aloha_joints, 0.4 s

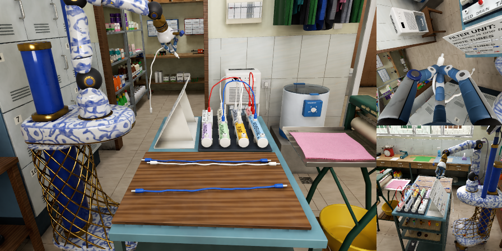R joints -27 -6 -5 113 41 52 139, 407 278 1215, 19 64 -75, -67 -47 -58, 0, tips 0 -8 148, 5 3 146, -8 7 148. Torso joints 564. Base. Camera 627 -1112 1345, -10 92 -37, 99 10 -4
[-0.463, -0.102, -0.080, 1.970, 0.709, 0.904, 2.424, 0.00, 0.000, -0.008, 0.148, 0.005, 0.003, 0.146, -0.008, 0.007, 0.148, 0.564, 0.000, 0.000, 0.000]

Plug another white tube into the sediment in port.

[-0.464, -0.101, -0.079, 1.969, 0.708, 0.905, 2.426, 0.00, 0.000, 0.000, 0.144, -0.002, -0.001, 0.142, 0.001, -0.001, 0.142, 0.564, -0.001, 0.012, 0.000]
